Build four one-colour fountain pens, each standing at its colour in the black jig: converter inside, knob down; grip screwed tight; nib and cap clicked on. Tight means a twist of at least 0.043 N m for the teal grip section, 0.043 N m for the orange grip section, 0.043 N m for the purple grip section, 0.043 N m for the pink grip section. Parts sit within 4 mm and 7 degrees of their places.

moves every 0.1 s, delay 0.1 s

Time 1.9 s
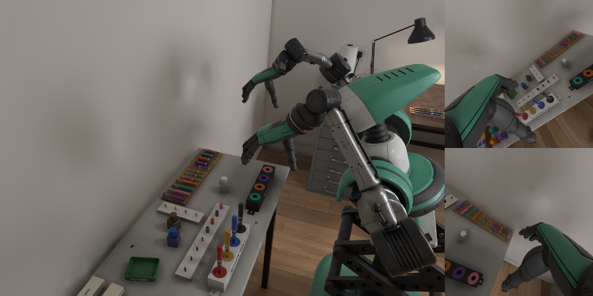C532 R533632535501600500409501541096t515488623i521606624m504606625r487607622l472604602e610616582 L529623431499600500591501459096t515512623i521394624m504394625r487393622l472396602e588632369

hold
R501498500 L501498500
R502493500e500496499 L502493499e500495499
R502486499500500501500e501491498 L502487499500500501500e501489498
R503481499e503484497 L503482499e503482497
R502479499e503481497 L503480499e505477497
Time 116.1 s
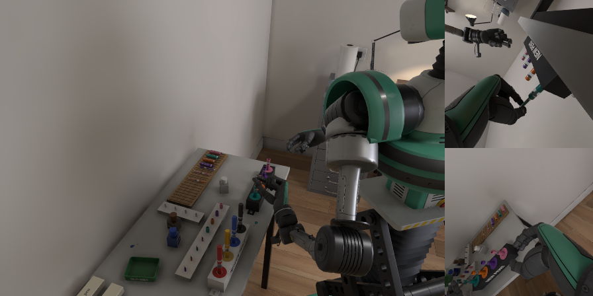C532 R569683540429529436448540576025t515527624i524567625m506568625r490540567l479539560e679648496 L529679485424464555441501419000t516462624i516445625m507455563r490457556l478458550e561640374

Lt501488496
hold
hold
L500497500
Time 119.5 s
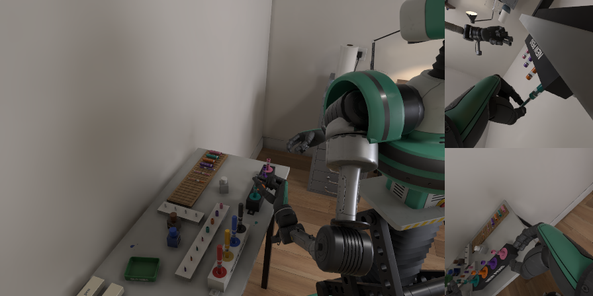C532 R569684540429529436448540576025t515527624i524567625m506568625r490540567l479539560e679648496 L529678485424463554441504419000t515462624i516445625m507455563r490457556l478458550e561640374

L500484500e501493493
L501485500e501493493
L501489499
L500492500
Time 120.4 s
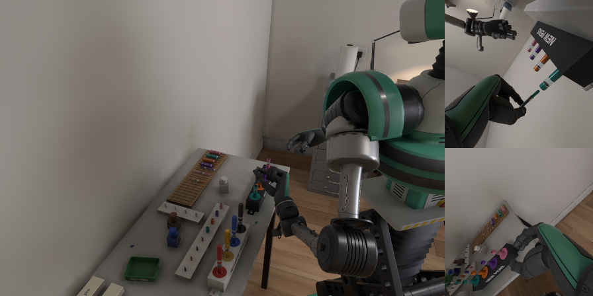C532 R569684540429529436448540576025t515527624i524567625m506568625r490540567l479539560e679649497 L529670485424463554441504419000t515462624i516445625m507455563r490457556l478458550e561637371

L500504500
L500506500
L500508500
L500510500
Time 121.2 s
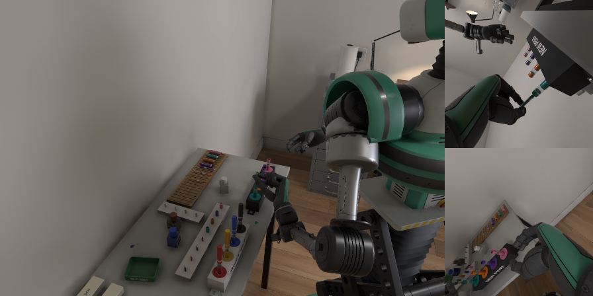C532 R569684540429529436448540576025t515527624i524567625m506568625r490540567l479539560e679649497 L529676485424463554441504419000t515462624i516445625m507455563r490457556l478458550e561639374

L500505500
L500503500
hold
L500500500
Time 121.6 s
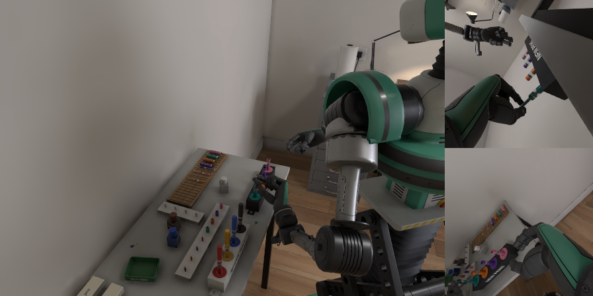C532 R569684540429529436448540576025t515527624i524567625m506568625r490540567l479539560e679649497 L529679485424463554441504419000t515462624i516445625m507455563r490457556l478458550e561640375

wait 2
L500497500
L500494500
L500490500
L500486500
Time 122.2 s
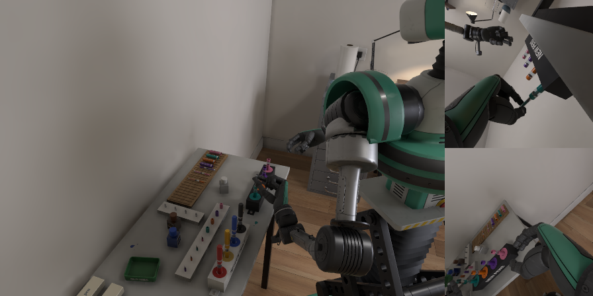C532 R569684540429529436448540576025t515527624i524567625m506568625r490540567l479539560e679649496 L529678485424463554441504419000t515462624i516445625m507455563r490457556l478458550e561640374

L500484500
L501485500
L500489500
L500493500
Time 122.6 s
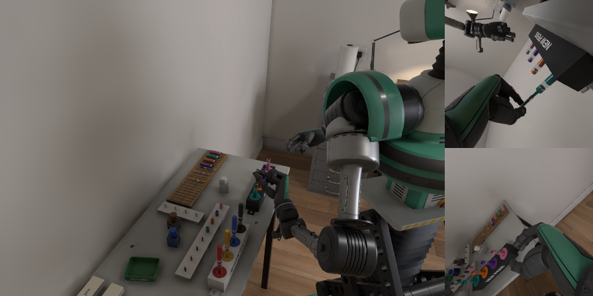C532 R569684540429529436448540576025t515527624i524567625m506568625r490540567l479539560e679649496 L529672485424463554441504419000t515462624i516445625m507455563r490457556l478458550e562637372

L500496500
Le496498499
hold
hold
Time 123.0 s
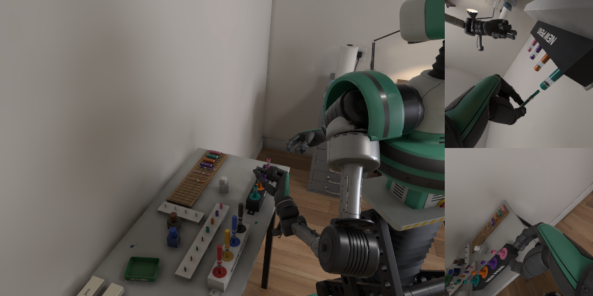C532 R569684540429529436448540576025t515527624i524567625m506568625r490540567l479539560e679648496 L529670485424463554441504419000t515462624i516445625m507455563r490457556l478458550e562636371

L500501499
L500503499
L500505500
L500507500
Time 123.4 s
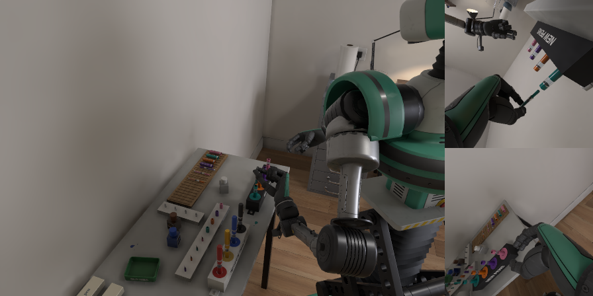C532 R569684540429529436448540576025t515527624i524567625m506568625r490540567l479539560e679648496 L529671485424463554441504419000t515462624i516445625m507455563r490457556l478458550e561636371

L500509500
L500510500
L500510500
L500511500
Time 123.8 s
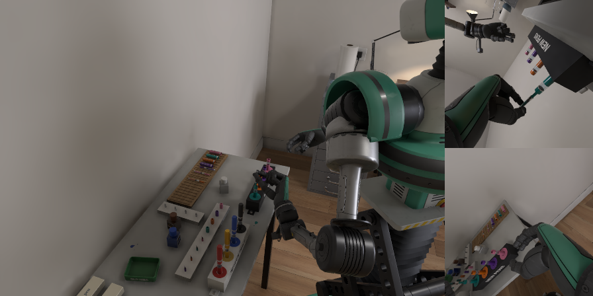C532 R569684540429529436448540576025t515527624i524567625m506568625r490540567l479539560e679648496 L529674485424463554441504419000t515462624i516445625m507455563r490457556l478458550e561638373

L500510500
L500508500
L500505500
L500503500
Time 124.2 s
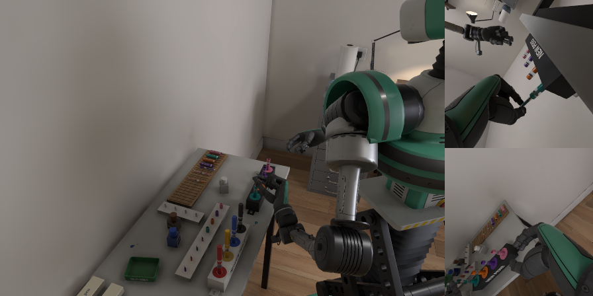C532 R569684540429529436448540576025t515527624i524567625m506568625r490540567l479539560e679648496 L529678485424463554441504419000t515462624i516445625m507455563r490457556l478458550e561640374

hold
hold
hold
L500497500
L500494500
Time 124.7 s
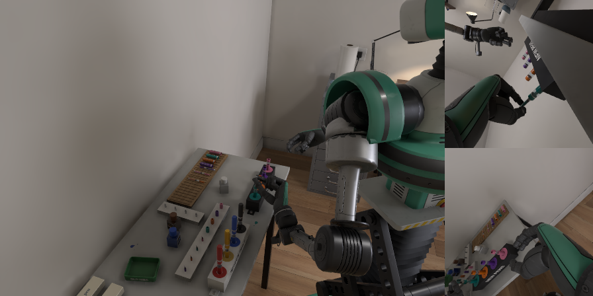C532 R569684540429529436448540576025t515527624i524567625m506568625r490540567l479539560e679648496 L529679485424463554441504419000t515462624i516445625m507455563r490457556l478458550e561640375

L500490500
L500486500
L500484500
L500485499
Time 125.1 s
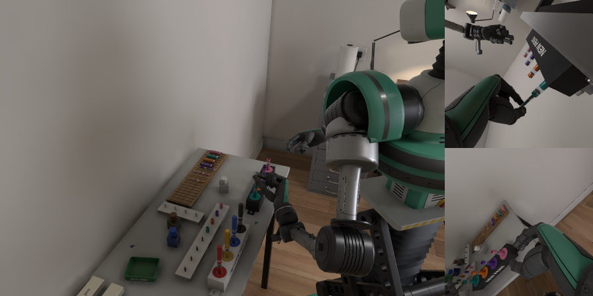C532 R569684540429529436448540576025t515527624i524567625m506568625r490540567l479539560e679648496 L529675485424463554441504419000t515462624i516445625m507455563r490457556l478458550e561639373

L500489499
L500492500
hold
hold
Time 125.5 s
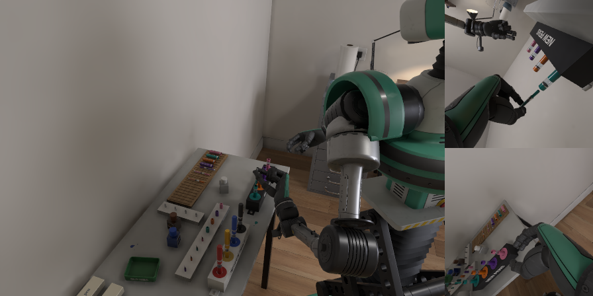C532 R569684540429529436448540576025t515527624i524567625m506568625r490540567l479539560e679648496 L529671485424463554441504419000t515462624i516445625m507455563r490457556l478458550e562637371

hold
L500501500
L500502500t503488496i502511496
L500504500
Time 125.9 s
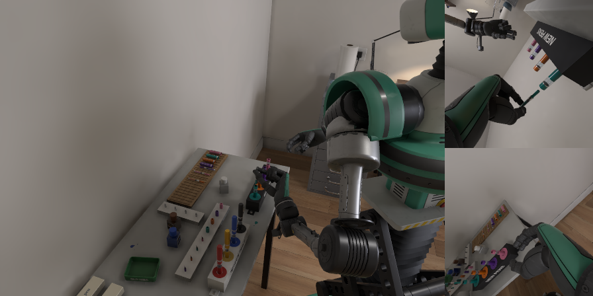C532 R569684540429529436448540576025t515527624i524567625m506568625r490540567l479539560e679648496 L529671485424463554441504419000t515462624i516445625m507455563r490457556l478458550e562637371

L500506500
L500508500
L500510500
L500511500e496504504
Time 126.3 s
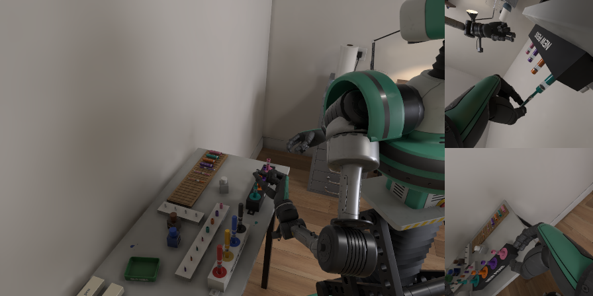C532 R569684540429529436448540576025t515527624i524567625m506568625r490540567l479539560e679648496 L529673485424463554441504419000t516462624i516445625m507455563r490457556l478458550e562638372

L500511500
L500510500
L500507500
L500504500
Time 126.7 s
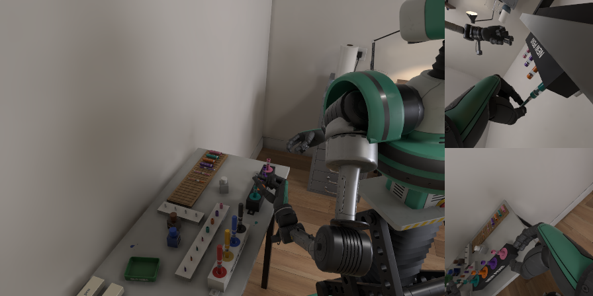C532 R569684540429529436448540576025t515527624i524567625m506568625r490540567l479539560e679649496 L529678485424463554441504419000t516462624i516445625m507455563r490457556l478458550e561640374

L500503500
hold
hold
hold
L500497500
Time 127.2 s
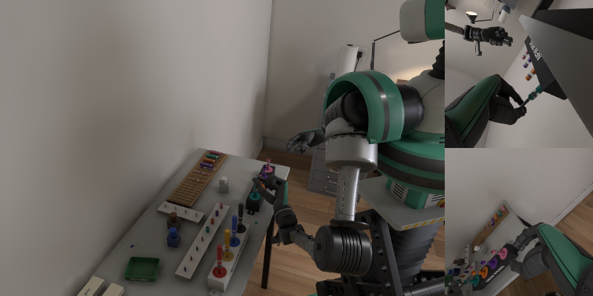C532 R569684540429529436448540576025t515527624i524567625m506568625r490540567l479539560e679649497 L529679485424463554441504419000t516462624i516445625m507455563r490457556l478458550e561640375

L500494500
L500490500
L500487500
L500484500
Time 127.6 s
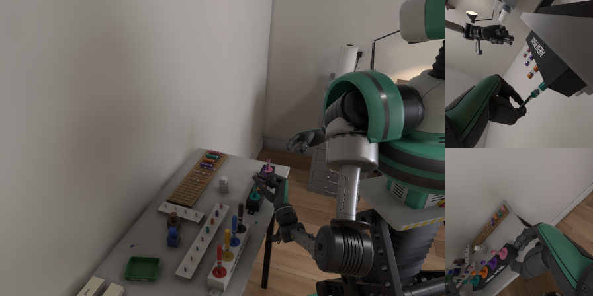C532 R569684540429529436448540576025t515527624i524567625m506568625r490540567l479539560e679649497 L529676485424463554441504419000t516462624i516445625m507455563r490457556l478458550e561639374

L500485499
L500488499
L500493500
L500496500
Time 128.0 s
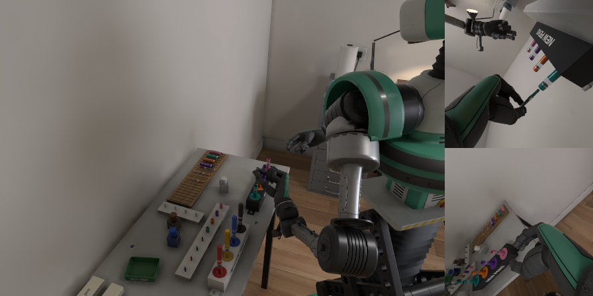C532 R569684540429529436448540576025t515527624i524567625m506568625r490540567l479539560e679649496 L529671485424463554441504419000t516462624i516445625m507455563r490457556l478458550e561637371

hold
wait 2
L501501500499500500500
L501502500498500501500
L500504500
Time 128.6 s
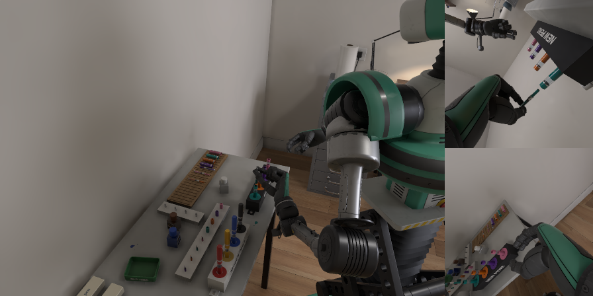C532 R569684540429529436448540576025t515527624i524567625m506568625r490540567l479539560e679649496 L529670485424464554441504419000t516462624i516445625m507455563r490457556l478458550e562636371

L500507500499500501500
L500509501499500500500
L500510500
L500511500
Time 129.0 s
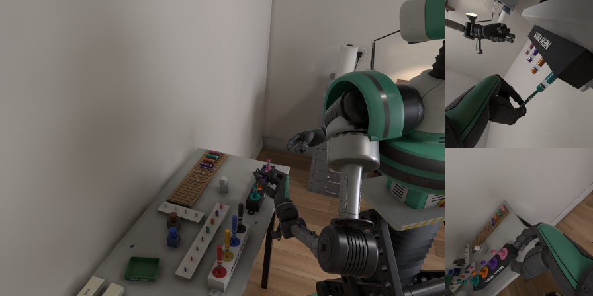C532 R569684540429529436448540576025t515527624i524567625m506568625r490540567l479539560e679649496 L529673485424464554441501419000t516462624i516445625m507455563r490457556l478458550e562637371

L500511500
L500510500t501488496i502512496
L500508500
L500505500
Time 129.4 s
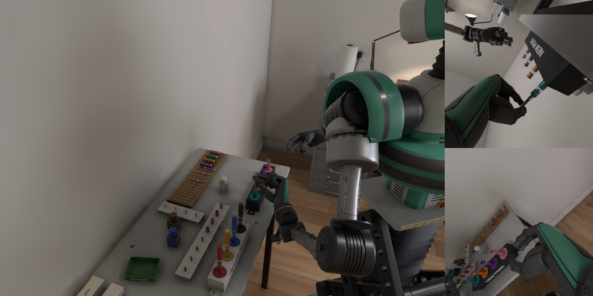C532 R569684540429529436448540576025t515527624i524567625m506568625r490540567l479539560e679649497 L529677485424464555441501419000t516462624i516445626m507455563r490457556l478458550e562639373

L500502500
L500501500
hold
hold
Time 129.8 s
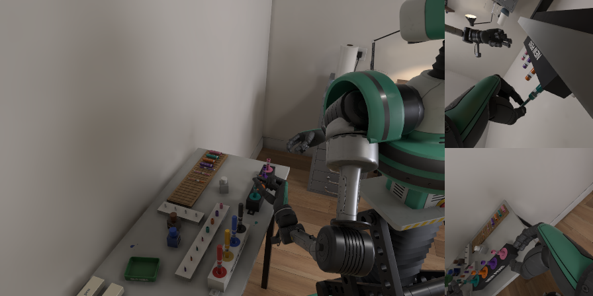C532 R569684540429529436448540576025t515527624i524567625m506568625r490540567l479539560e679649497 L529679485424464555441501419000t515462624i517445626m507455563r490457556l478458550e562640374

L500498500
L500495500e497497498
L500490500e497494495
L500486500
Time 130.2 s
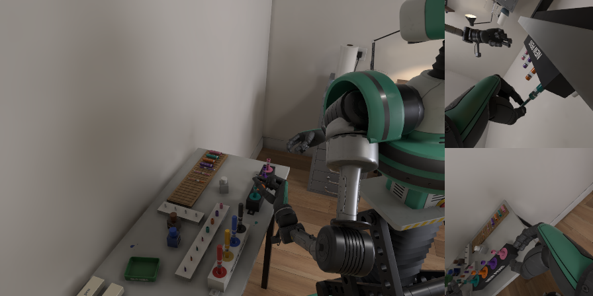C532 R569684540429529436448540576025t515527624i524567625m506568625r490540567l479539560e679648496 L529678485424464555441501419000t515462624i517445626m507455563r490457556l478458550e561639374

L500484500
L501485500
L501488500
L500492499
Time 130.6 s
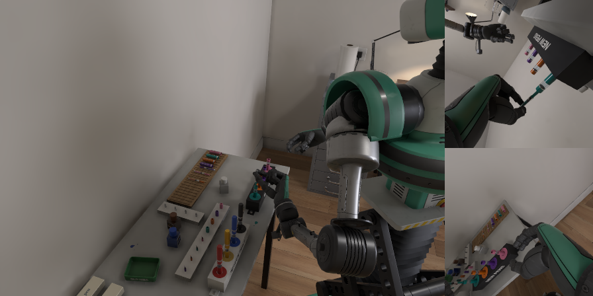C532 R569684540429529436448540576025t515527624i524567625m506568625r490540567l479539560e679648496 L529672485424464555441501419000t515462624i517445626m507455563r490457556l478458550e561637371

hold
hold
hold
hold
L500501500501500500500
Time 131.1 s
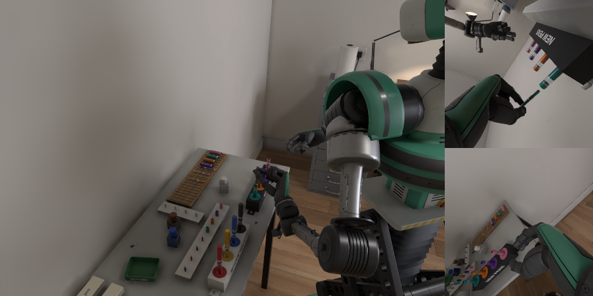C532 R569684540429529436448540576025t515527624i524567625m506568625r490540567l479539560e679648496 L529670485424464555441501419000t515462624i517445626m507455563r490457556l478458550e561636370

L500504500502500500500
L500506501502500499500
L500508500
L500510500
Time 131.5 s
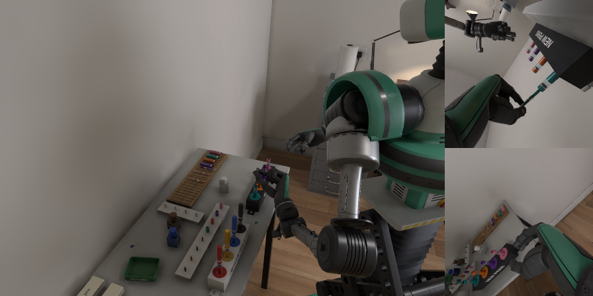C532 R569684540429529436448540576025t515527624i524567625m506568625r490540567l479539560e679648496 L529672485424463554441504419000t515462624i517445626m507455563r490457556l478458550e561637371

L500512500
L500511500
L500510500
L500508500
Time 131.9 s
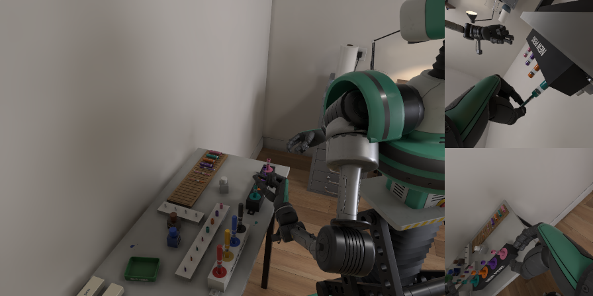C532 R569684540429529436448540576025t515527624i524567625m506568625r490540567l479539560e679648496 L529677485424464554441504419000t515462624i517445626m507455563r490457556l478458550e561639373

L500505500
L500503500
L500501500
hold
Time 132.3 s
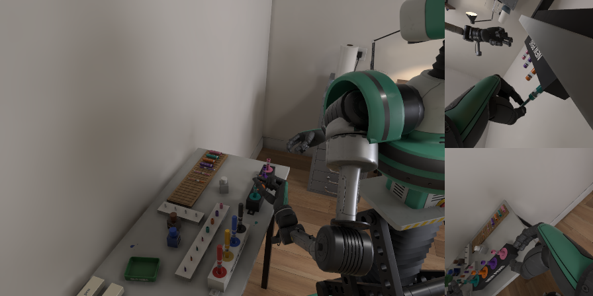C532 R569684540429529436448540576025t515527624i524567625m506568625r490540567l479539560e679648496 L529679485424464554441504419000t515462624i517445626m507455563r490457556l478458550e561640375

hold
L500497500t503489496
L500494500
L500490500
L500487500
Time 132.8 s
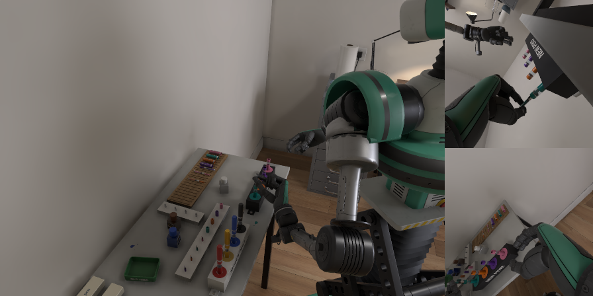C532 R569684540429529436448540576025t515527624i524567625m506568625r490540567l479539560e679648496 L529677485424464554441504419000t516462624i517445626m507455563r490457556l478458550e562640374

L500484500e497493494
L501485500
L500488500
L500493500
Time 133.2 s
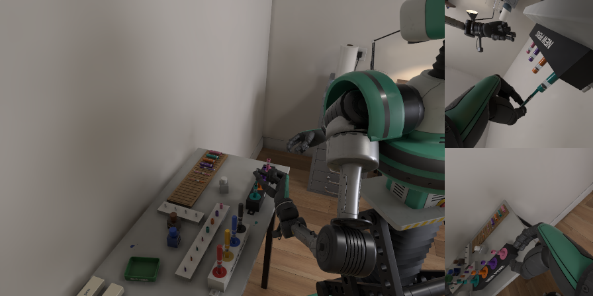C532 R569683540429529436448540576025t515527624i524567625m506568625r490540567l479539560e679648496 L529671485424464554441504419000t516462624i517445626m507455563r490457556l478458550e561637372

L500496500
hold
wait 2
L500501500499500501500
hold
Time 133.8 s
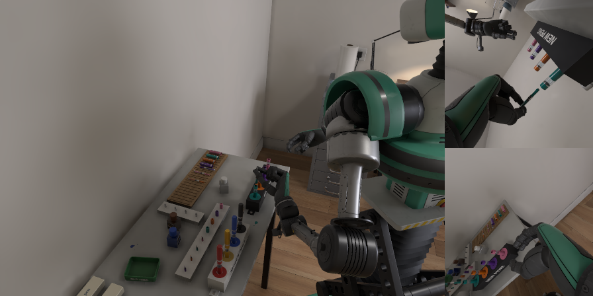C532 R569684540429529436448540576025t515527624i524567625m506568625r490540567l479539560e679648496 L529670485424464554441504419000t516462624i517445626m507455563r490457556l478458550e561636371

L500503500498500502500
L500505500497500502500
L500508500
L500510500
